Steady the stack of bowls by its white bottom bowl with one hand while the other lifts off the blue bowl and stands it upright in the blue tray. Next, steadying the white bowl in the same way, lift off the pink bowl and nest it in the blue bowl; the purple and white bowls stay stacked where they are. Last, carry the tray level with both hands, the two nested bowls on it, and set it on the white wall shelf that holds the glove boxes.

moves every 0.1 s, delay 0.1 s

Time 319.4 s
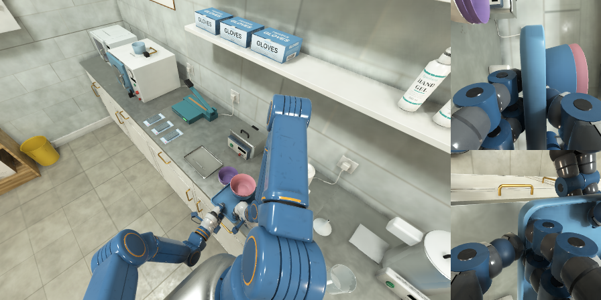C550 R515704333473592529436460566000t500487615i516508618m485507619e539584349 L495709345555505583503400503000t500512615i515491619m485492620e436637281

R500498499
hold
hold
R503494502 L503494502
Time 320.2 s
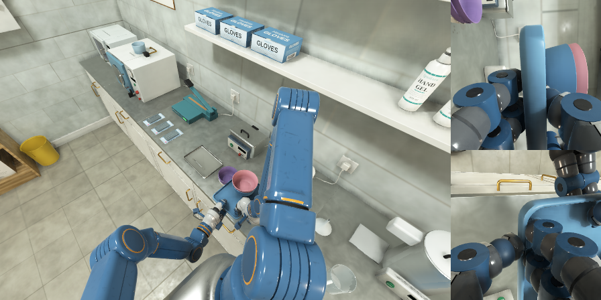C550 R518698336473592529437460566000t500487615i516508618m485508619e541578347 L498704347555505583503400503000t500512615i515491619m485492619e436634282

R512478511 L512478511
R514476513 L513475513
R515474515 L515473514
R516471517 L516470516
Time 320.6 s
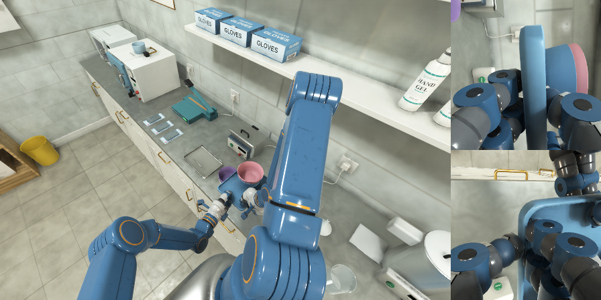C550 R523689341473592529437460566000t500487615i516508618m485508619e545565341 L503694353555505583503400504000t500512615i515491619m485492619e437628285

R518468517 L518467517e509479508
R519465517500500501500 L519465517t500484488i499512492m499514491e510477508
R519464517 L520463516e508478507
R517468512 L518467511e508480506
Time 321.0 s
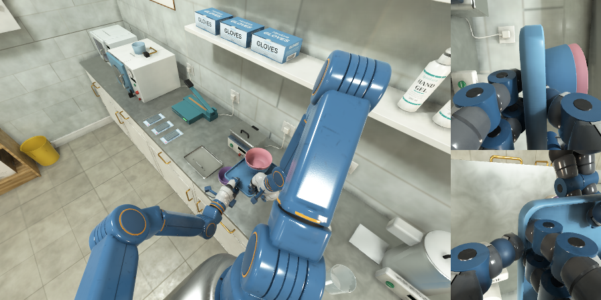C550 R531675349472592529437460566000t500487615i516508618m485508619e552550328 L511680361555505583503400504000t500512615i515491619m485492619e440619289

R514472507 L514472507
R512475506 L512475505
R512475505 L512474503
R512473502m500485490 L512472501501499498500
